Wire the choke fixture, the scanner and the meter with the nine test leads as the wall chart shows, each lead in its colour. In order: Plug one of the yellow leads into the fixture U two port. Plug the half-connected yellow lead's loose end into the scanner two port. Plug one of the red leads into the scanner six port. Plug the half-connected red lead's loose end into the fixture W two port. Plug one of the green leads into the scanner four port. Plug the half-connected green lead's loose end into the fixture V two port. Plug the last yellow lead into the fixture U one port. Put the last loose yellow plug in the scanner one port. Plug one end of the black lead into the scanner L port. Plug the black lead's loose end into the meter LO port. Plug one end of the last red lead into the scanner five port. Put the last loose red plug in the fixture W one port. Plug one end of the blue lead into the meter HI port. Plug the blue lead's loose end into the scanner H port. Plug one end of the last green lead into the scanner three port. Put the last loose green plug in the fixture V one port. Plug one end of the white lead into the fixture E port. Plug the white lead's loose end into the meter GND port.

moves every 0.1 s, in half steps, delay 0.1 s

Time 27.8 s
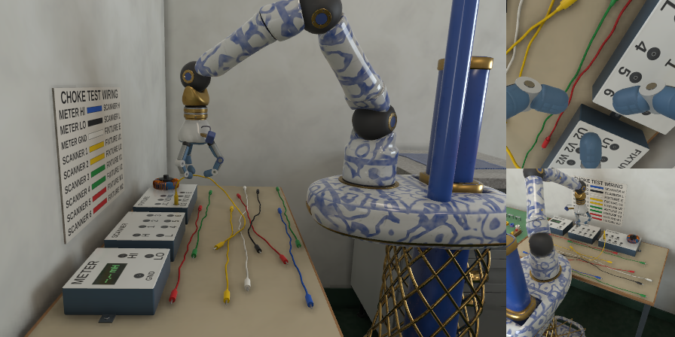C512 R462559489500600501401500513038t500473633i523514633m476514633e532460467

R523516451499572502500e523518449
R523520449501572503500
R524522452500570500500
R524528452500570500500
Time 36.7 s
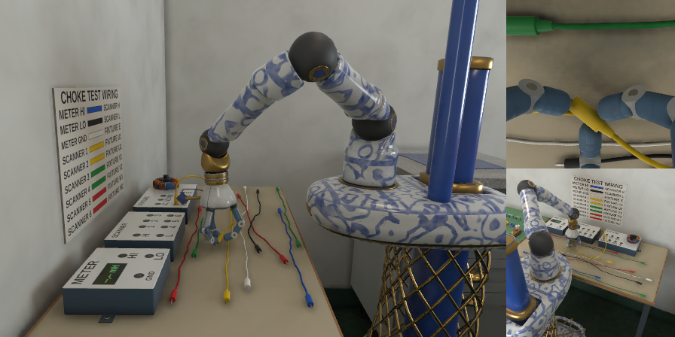C512 R478598481508599491548504588021t500475632i513507632m486507633e526485449

R500496500t500502499i497498498m503499498
R500492500t500508496i490494492m511494492
R500490500t500515492i482490484m519490484e505500494
R500490500t500518489i478488479m523487479
R500490500i479489482m521489482
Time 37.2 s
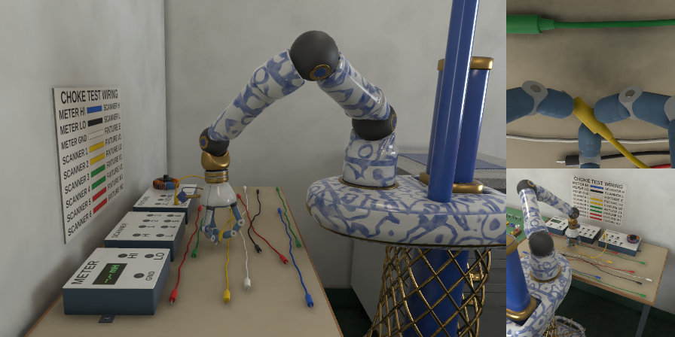C512 R478596481508599491548504588014t500478631i511505629m489505630e527484448

R502492501i479491484
R502492501i480492485m520491484
R500490500t500516487
Ri479493485m520492485
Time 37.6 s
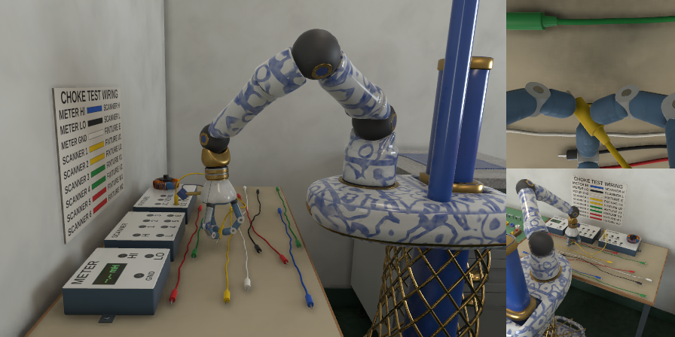C512 R478595481508599491548504588013t500479632i510503628m489504629e528483448

hold
hold
R500498500
R500490500t500512489i483495490m517494489
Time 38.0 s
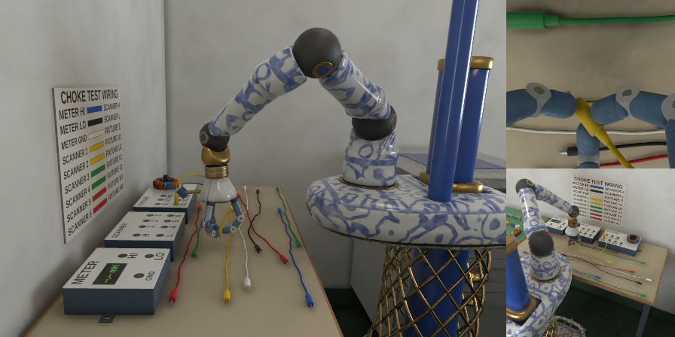C512 R478594481508599491548504588013t500479632i510503629m489504629e528483448

R498484495t500510491i486497493m514495492
R495482475502500505500t500508492i488498495m512497494
R490482453503498508500t500507493i489499495m510497494
R487488433502496510500t500506494i490499495m510498495
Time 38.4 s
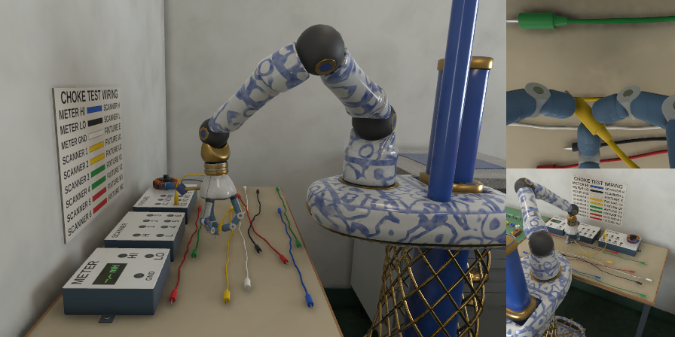C512 R477591477505600492548504588014t500479631i511505631m489505631e532481446

R484498425502496510500t500506495i491499496m509497495e538506470
R485510432502496510500t500505496i492499496m509498496e530516471
R489518445500496509500m508497496e520518479
R495522470m508498496
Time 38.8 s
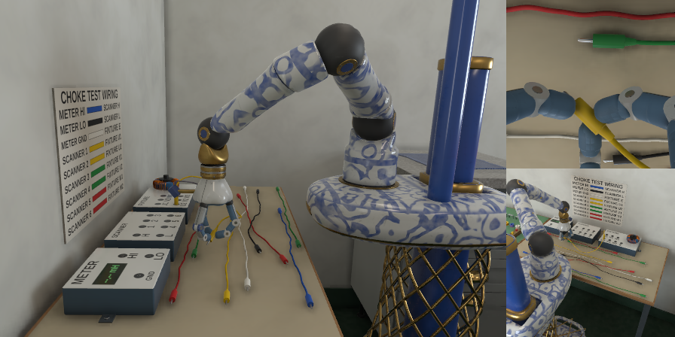C512 R474591462499600494545506589015t500479631i511506631m488506632e539483440

R496518489501500503500t500504497i492499496
R498510499
R502504501499500502500
R501500503
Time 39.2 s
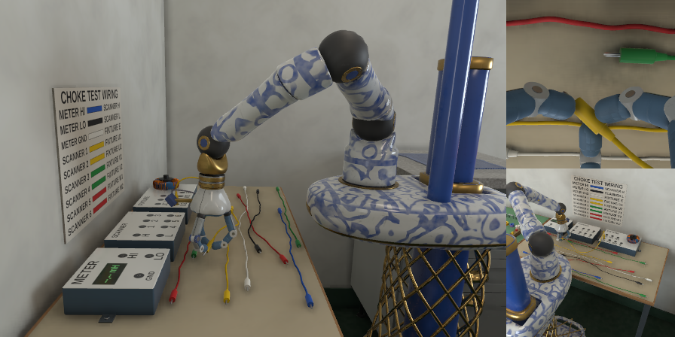C512 R473595459497600494544506589016t500479631i511506631m488507632e539485439

hold
hold
R500502500
R500506500
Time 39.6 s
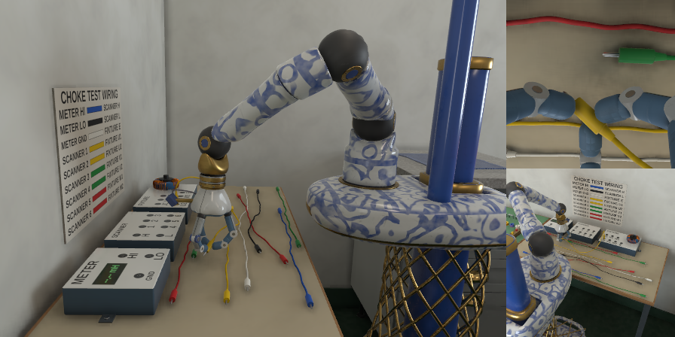C512 R473595459497600494544507589016t500479631i511506631m488507632e538485439

R500510500
R500510500
R500508500
R500508500
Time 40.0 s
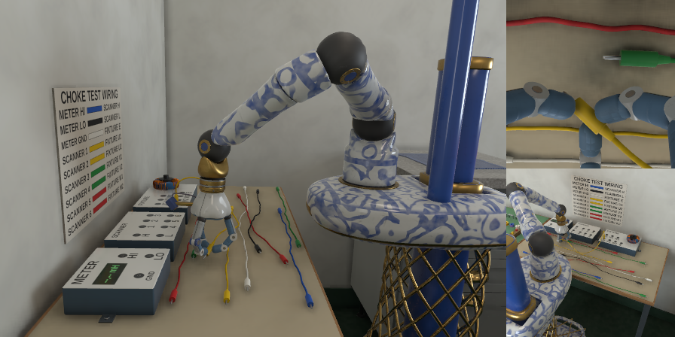C512 R473597459497600494544507589016t500479631i511506631m488507632e538486439

R500510500
R500510500
R500510500
R500510500
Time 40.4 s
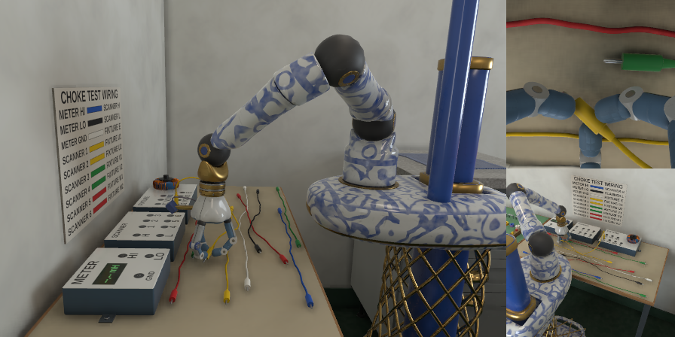C512 R473599459497600494544507589016t500479631i511506631m488507632e537487439

R500510500t500503498i492500497m508497495
R500508500
R500508500
R499510502i492499496
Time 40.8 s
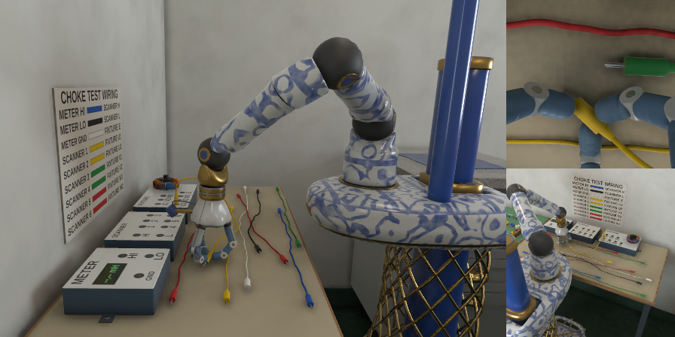C512 R473601459497600494544507589016t500479630i511507632m488507632e536489439

R500498500
Ri491498495m509497495
Rm509497494
hold
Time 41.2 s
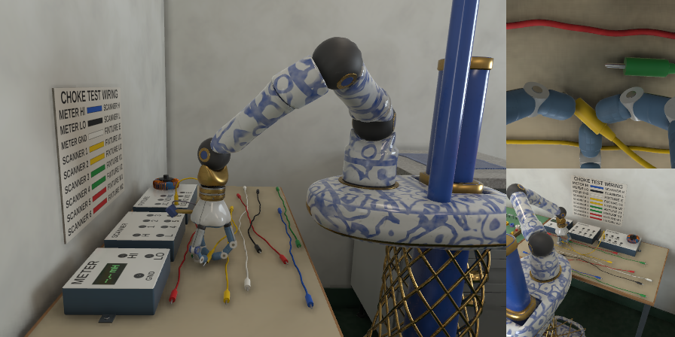C512 R473601459497600494544507589016t500479630i511507632m488507632e536488439

Rt500502499
hold
Ri492499496m508498496
Rt500501499i497499498m503499498
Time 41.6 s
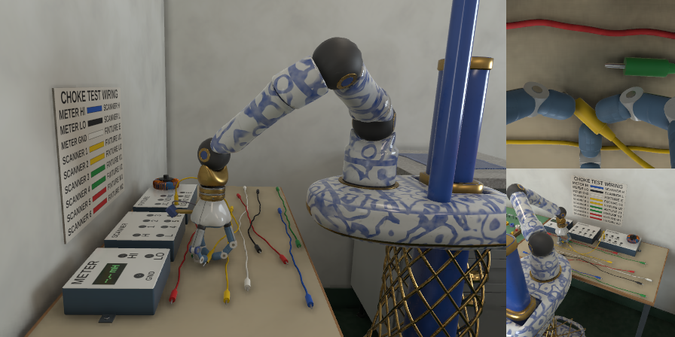C512 R473601459497600494544507589016t500479630i511507632m488507631e536488439

Rt500499500i500501500m500501500
Ri501501500m499501500
Rt500498500i501501500m499501500
Rt500497500i502501500m499501500
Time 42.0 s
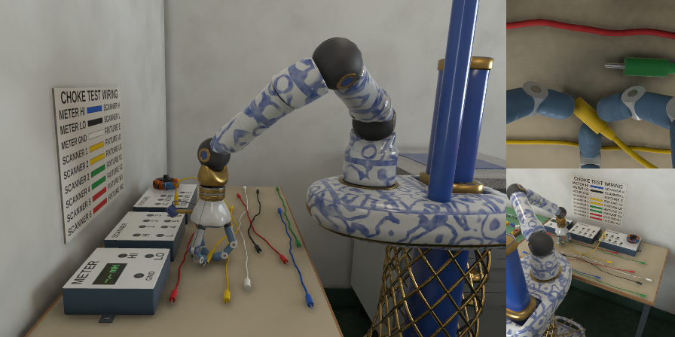C512 R473601459497600494544507589019t500477630i513508632m486507632e536488439

Rt500495500i504503500m496503500
Rt500493501i511507500m490506500
Rt500495502i510505500m491505500
Rt500499501i507503500
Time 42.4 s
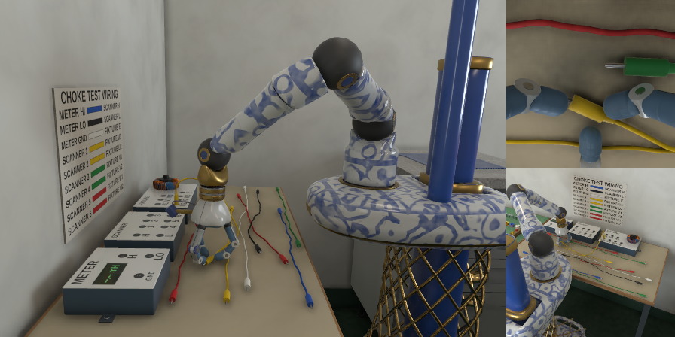C512 R473601459497600494544507589036t500471631i521513632m479512632e536488439

Rt500502501
hold
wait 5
R502494501
R502488501
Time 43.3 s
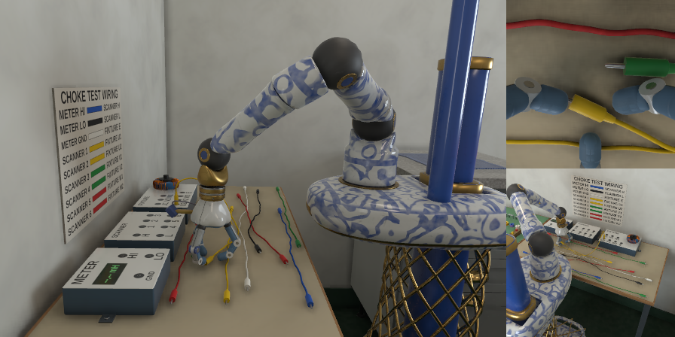C512 R473601459497600494544507589038t500473632i523513632m477513632e536488439

R499480502
R499474502
R500472500
R501470498
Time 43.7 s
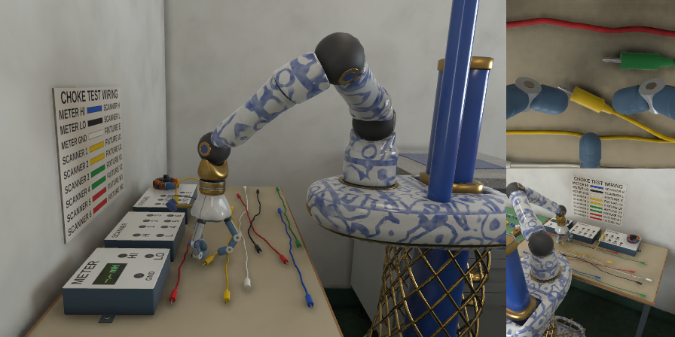C512 R473596459497600494544507589038t500473632i523513632m477513632e538484440

R500476500
R500482500
R500490500
R500496500
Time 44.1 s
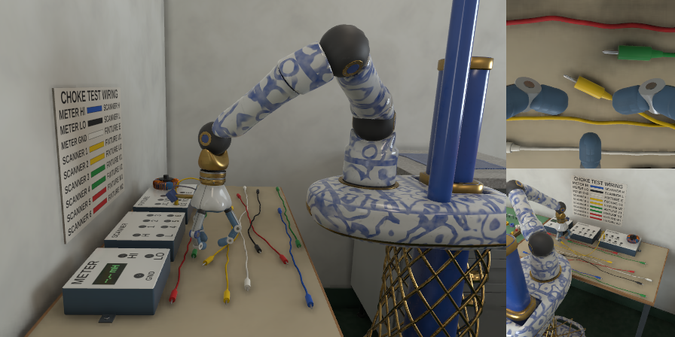C512 R473592459496600494544507589038t500473632i523513632m477513632e539482440

hold
hold
hold
R500504500503498499500
R500508500
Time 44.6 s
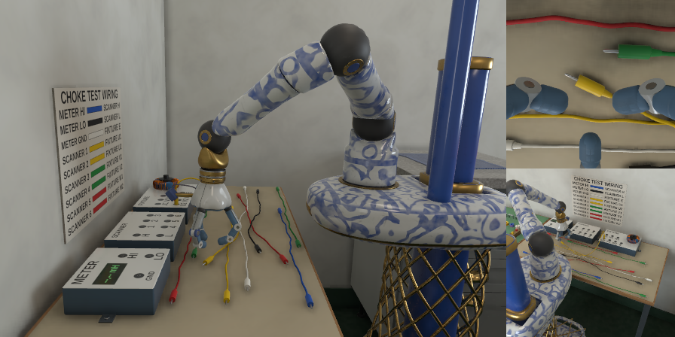C512 R473592459497600495544506590038t500473632i523513632m477513632e539482440

R500510500504498497500
R500510500504498497500
R498510499503498499500
R498510499503498499500
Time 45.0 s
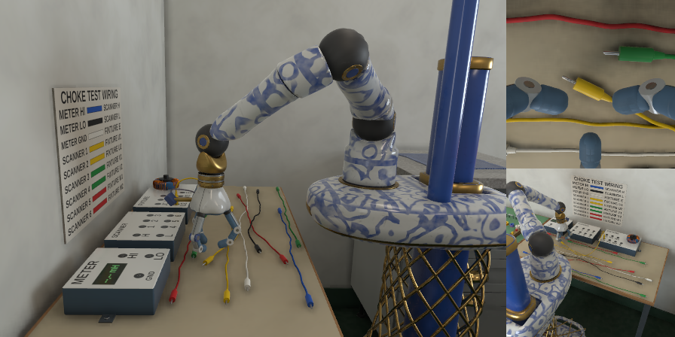C512 R473594459498600497542503590038t500473632i523513632m477513632e539485439

R500510500504498497500
R500508500505498498500
R500508500
R498510499503498499500
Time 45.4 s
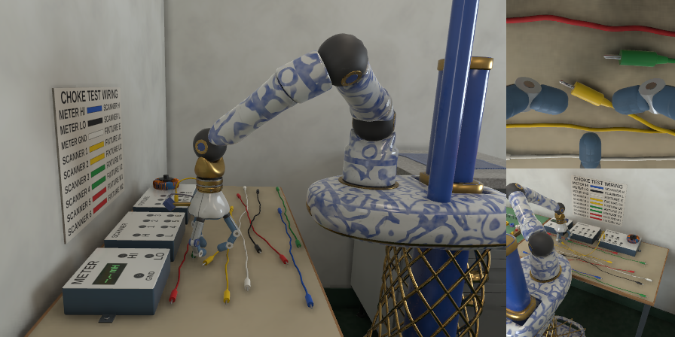C512 R473596459500600500541500591038t500473632i523513632m477513632e538487438

R497510501503498499500
R500508500503498499500e502516492
R500508500
R500510500
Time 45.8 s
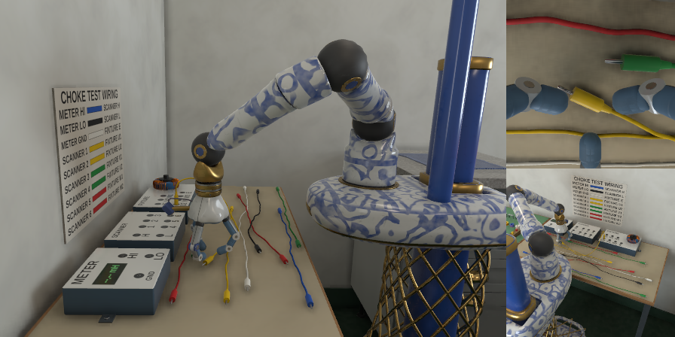C512 R473598459501600502540498592038t500473632i523513632m477513632e538490437

R500512500
R500510500
R500510500
R500510500
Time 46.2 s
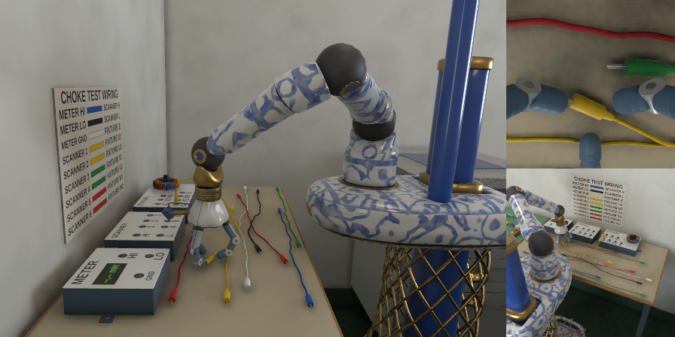C512 R473601459501600502540498592038t500473632i523513632m477513632e537491437

R500510500
R500510500
R500500500t500500501
hold
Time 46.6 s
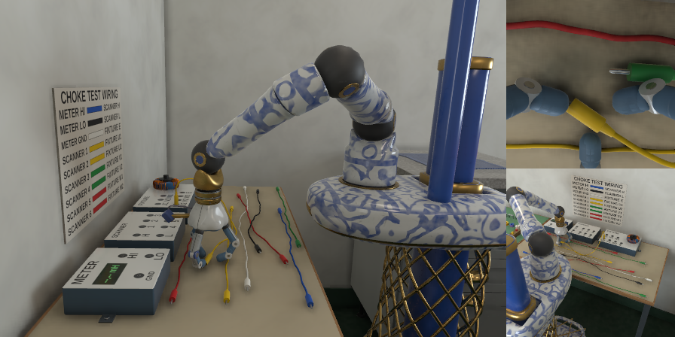C512 R473602459500600501540499592038t500473632i523513632m477513632e537492437

hold
Rt500500501
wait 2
Rt500500501
R501504503497504501500t500505500i496498500m504498500
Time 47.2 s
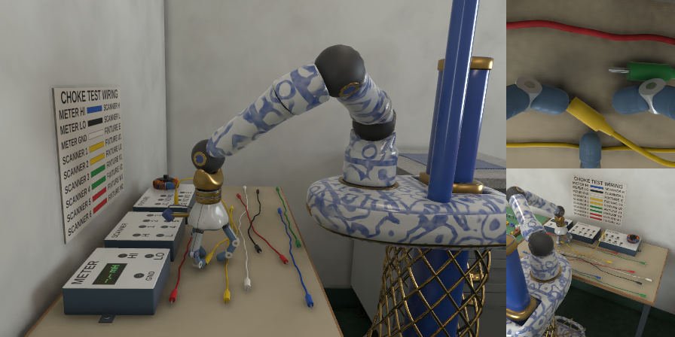C512 R473602459500600501540499592038t500473632i523513632m477513632e537492437

R503506504495508502500
R504508502495508502500i496498500
R504508502497508501500t500498501i496498500m504498500
R504508504495508502500i496498500m504498500
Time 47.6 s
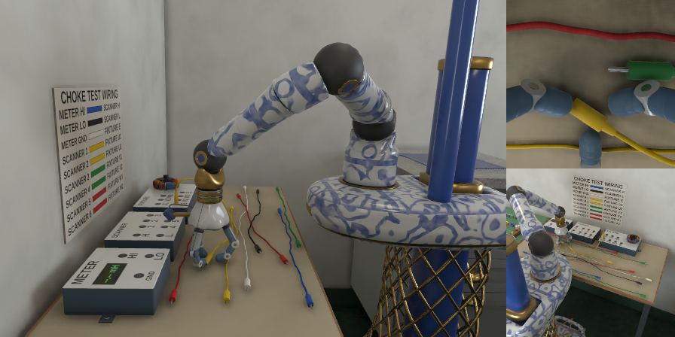C512 R473602458499600498545503589030t500477631i520511632m480511632e536491438

R504510504494506504500i496498500m504498500
Ri496497500m504498500
Ri496497500m504498500
R502506501i496497500m504498500
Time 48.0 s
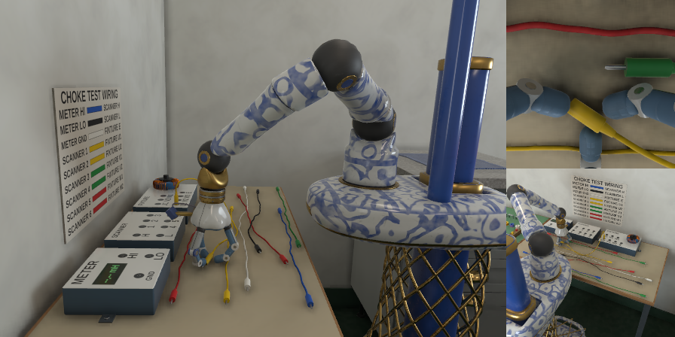C512 R473603459497600494548507588024t500474630i515509633m485509632e536489439

Ri496498500m504498500
Ri495498500m504498500
Ri500500499m502499500
R502498501t500500502i499500499m500500499
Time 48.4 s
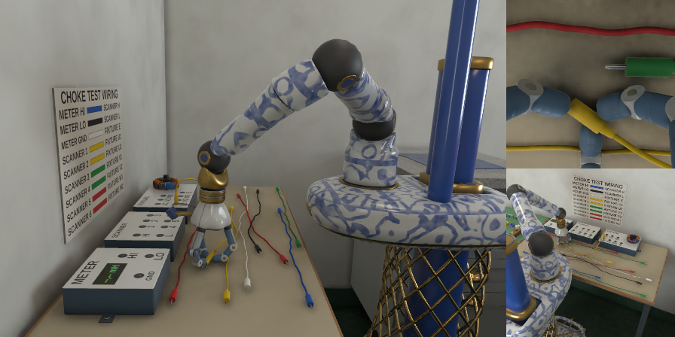C512 R473603459497600494548507588019t500475630i512507633m488507633e536489439

R502488501
R502480501t500501501m500500499
R500476500
hold
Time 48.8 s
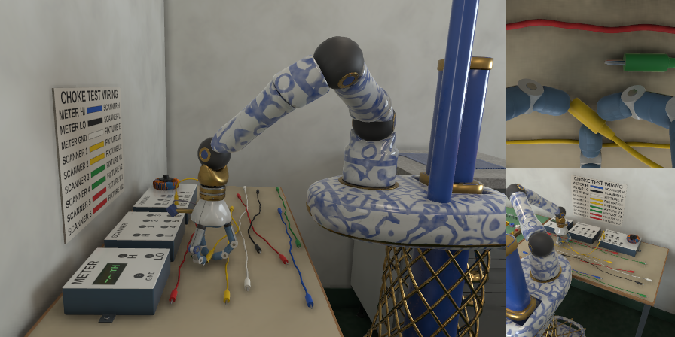C512 R474600459497600495548506588020t500475632i512507633m487507632e537487439

R500494500
hold
hold
hold
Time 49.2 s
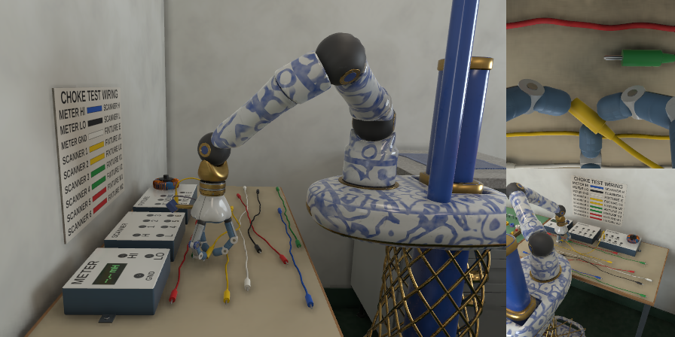C512 R474598459497600495548506588020t500475632i512507633m487507632e537486439

R500496500t500502499i497498497m503498498
R500492500t500508496i489494492m510494493
R500492500t500515492i481489484m518489485
R500492500t500518489i477487479m522488479
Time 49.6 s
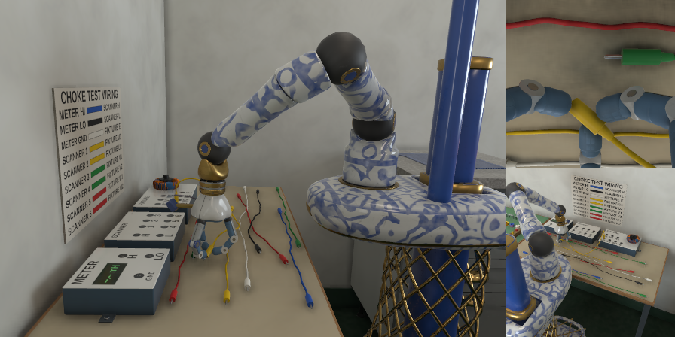C512 R474597458497600495548506588015t500478631i510505631m489505631e538485439

R500490500i479489482m521490482
R499490502t500517489i482491486m519491485
R499492502t500517490i481490484m519489484
R500492500i481489483m519489483
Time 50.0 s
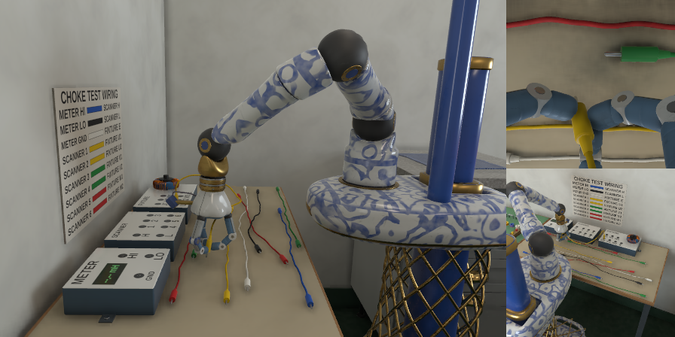C512 R474595459497600495548506588006t500481631i505503629m494504629e538484440

R500494500i481489481m519489481
Rt500516488
hold
hold
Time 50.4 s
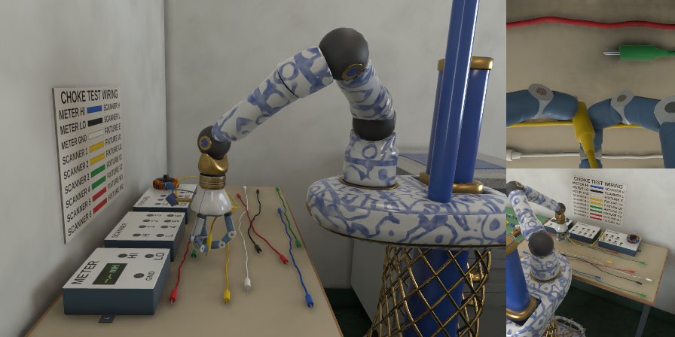C512 R474594459497600495548506588006t500481631i505503629m494504630e539484440

hold
R502490501498500499500t500515489i482490483m518489483
R503478504t500513491i485491486m515491486
R504460509t500511492i487492488m514492488e516478504
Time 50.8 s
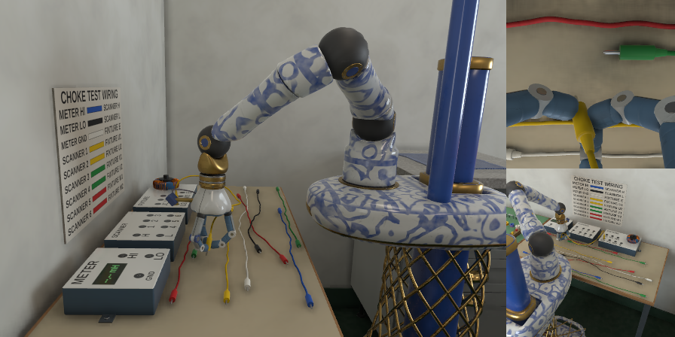C512 R474593459497600494548506588006t500481631i505503630m494504630e539482441

R506442510t500510493i488493490m512493490e524470505
R507422513503498499500t500509494i489494491m511493491e531460509
R507410517505494498500i490494492m510494492e532456512
R498406521508492497500t500508494
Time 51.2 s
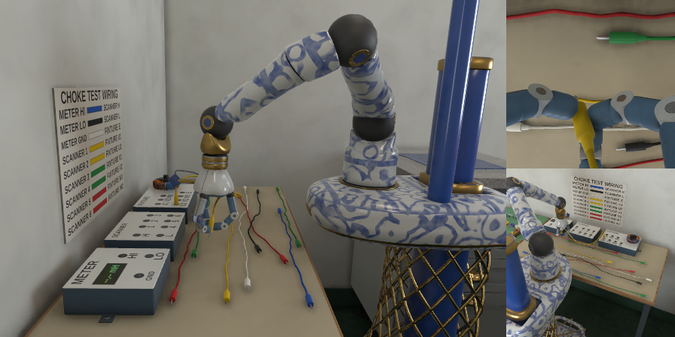C512 R475578461497600495546506588006t500481632i505503630m494504630e546473443

R487410527511490496500t500508495i491495493
R466420537512490495500m509495493
R447436543512488495500t500508495
R427456546512486495500
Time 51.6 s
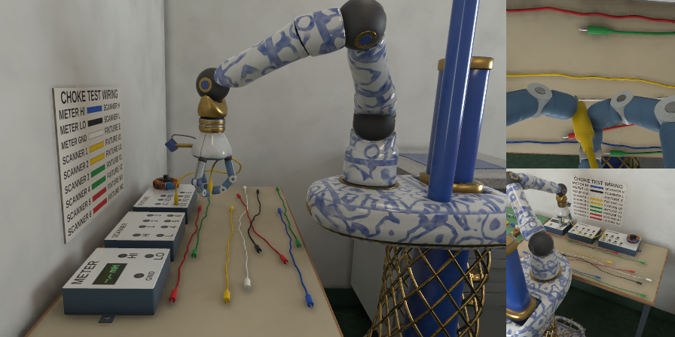C512 R470559468499600502539498592006t500480632i505503630m494504630e544469447

R418474546512486495500e427536519
R414488546513488496500
R414498546513488496500
R411506547511486496500
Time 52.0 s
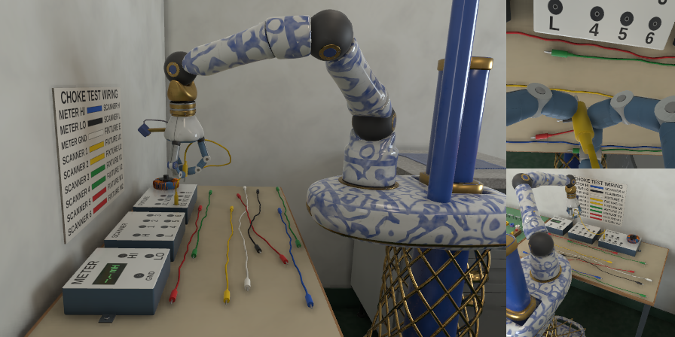C512 R453555479503599512530487595006t500480632i505503630m494504630e526478453

R412514545510486498500i492496494
R418530542510488498500
R428550536508490497500
R447572525508490497500
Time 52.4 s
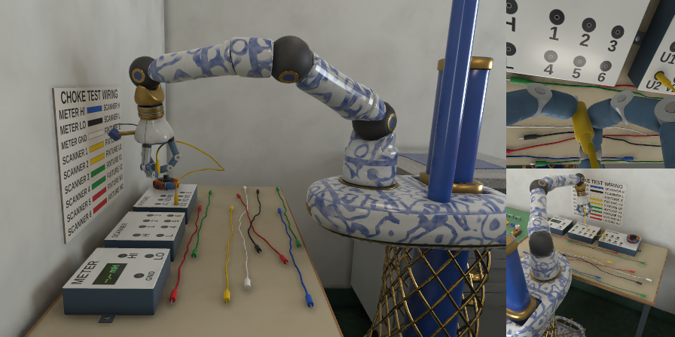C512 R435560489506598520520479596006t500480632i505503630m494504630e510492464

R467586517505492498500
R486580506503494499500e483554503
R496566500t500510495i490494493m511494493
R499546497
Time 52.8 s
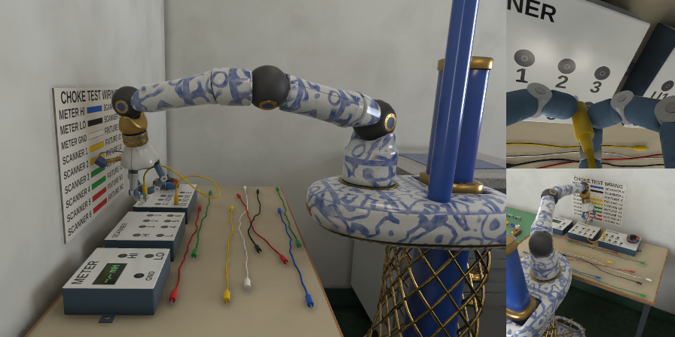C512 R429577492508597524514475596006t500480632i505503630m494504630e504504467

R500528500
R500512500i489494492
Rt500511494m511493492
Ri489494492
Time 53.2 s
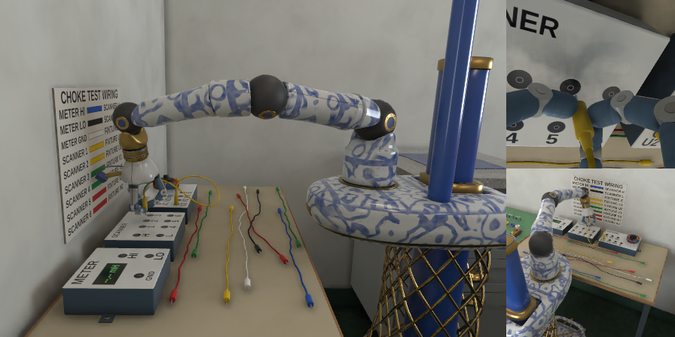C512 R429582492507597524514475596006t500480633i505503630m494504631e504505467

hold
R500500500
hold
R501504498501500503500
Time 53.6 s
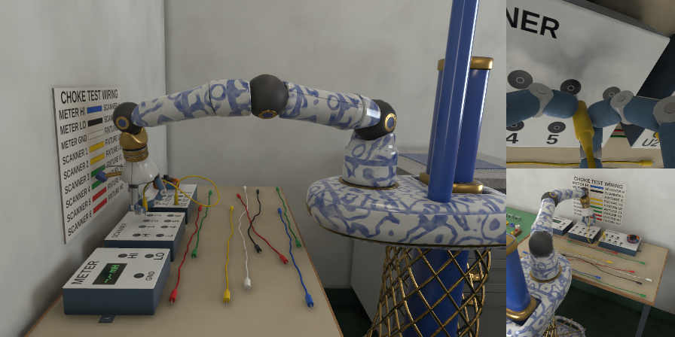C512 R429582492507597524514475596006t500481633i505503631m494504631e504505466

R504506497
R504506497501498503500
R503508499
R503508499501500503500
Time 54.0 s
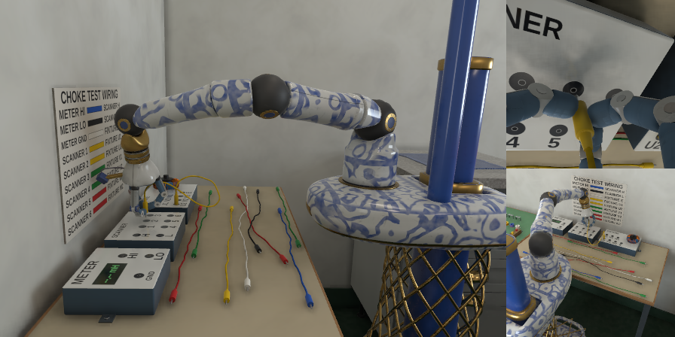C512 R429584492505597524514475596006t500481633i505503631m494504631e505505464

R503506499
R503506499
R500508500
R500508500
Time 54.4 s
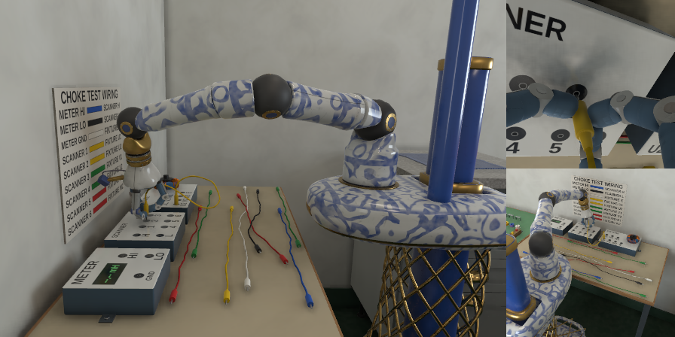C512 R430586491504597525515475596006t500481633i505503631m494504631e506506463

R500508500
R500508500
R500510500
R500512500i488493492m512493492
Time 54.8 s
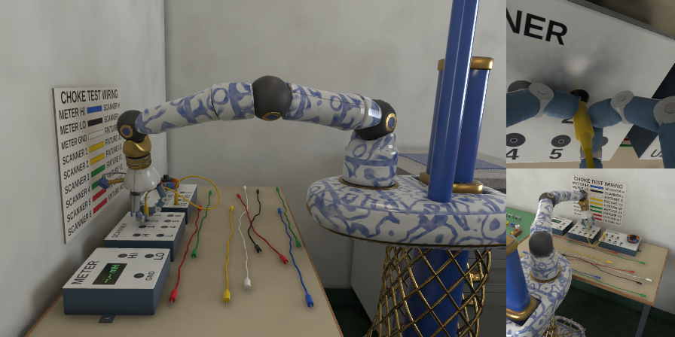C512 R429587491504597525515475596006t500481633i505503631m494504631e506506463

R502512501
R502512501m512492491
R500512500
hold
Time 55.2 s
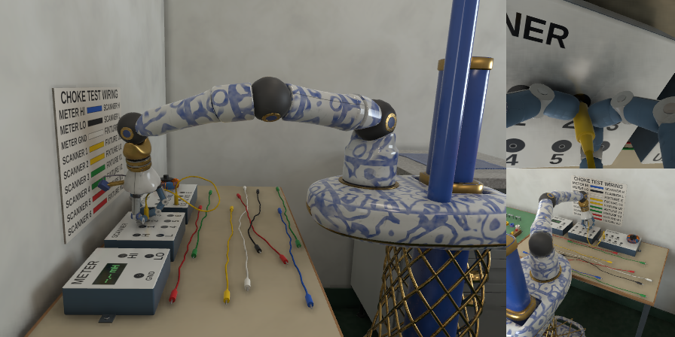C512 R429588491504597525515475596005t500482631i505504632m494505632e505507464

R502498501
hold
hold
hold
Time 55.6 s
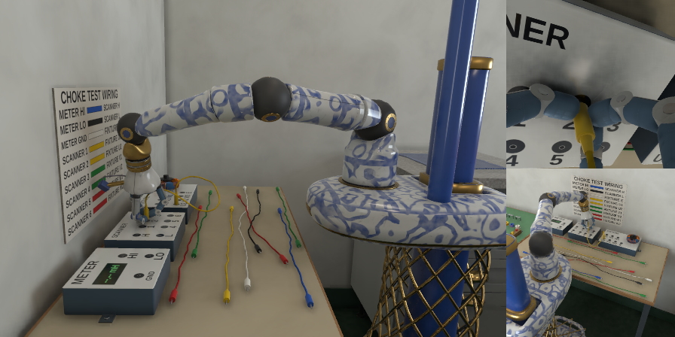C512 R429588491504597525515475596005t500482632i505503632m494504632e506507463

R500500500
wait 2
Rt500510495i488493490
Rt500507496i494496493m507495493
Rt500502499i505502498m497501498
Rt500498500i512506500m489505500
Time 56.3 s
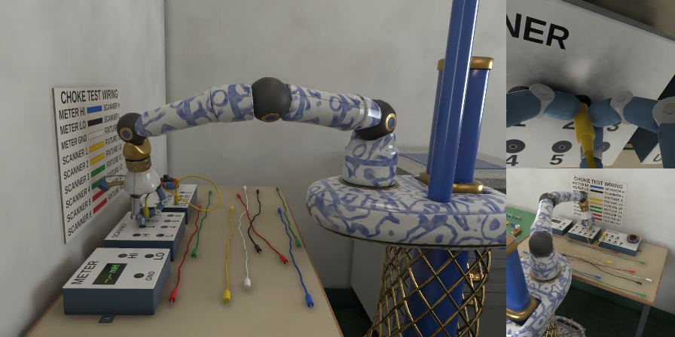C512 R429588491504597525515475596006t500482632i506504631m493505632e505507464

Rt500497501i513507501m488506501
Rm489505501
Ri505503501m495503501
Rm499500500
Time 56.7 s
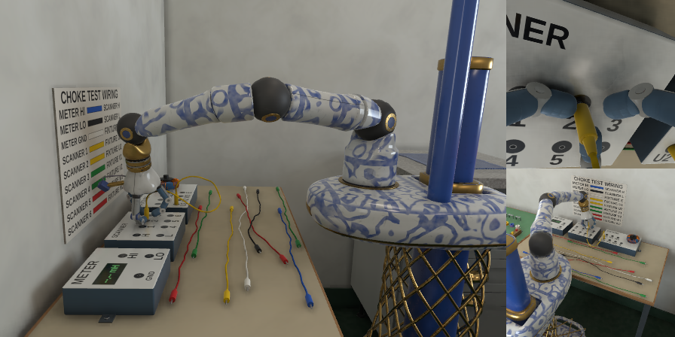C512 R429588491504597525515475596026t500479633i518510632m481511633e505507464

hold
Ri499500500
R502498501497500501500
R502496496492498503500
R501494494485498504500
R501486494479500503500
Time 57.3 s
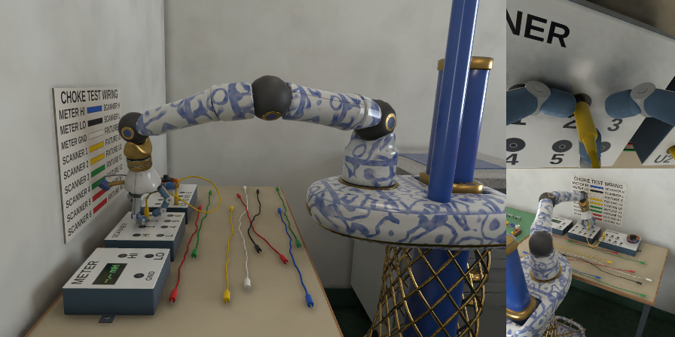C512 R430588491502598521514479597026t500479633i518511632m482510632e506504464

R501480498477500502500
R503478499477500502500
R502480501479500503500t500503500i498498500m502499500
R500488500t500505500i496497500m504498500
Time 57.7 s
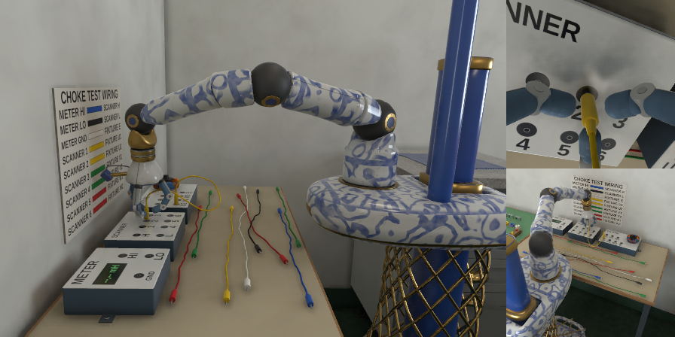C512 R430584489500600504514496599025t500479633i517511632m482510632e506496468

R499494502496500500500t500505500m504498500
R500498500t500504500i496498500m504498500
Rt500504500i496498500m504498500
Rt500504500i496498500m504498500
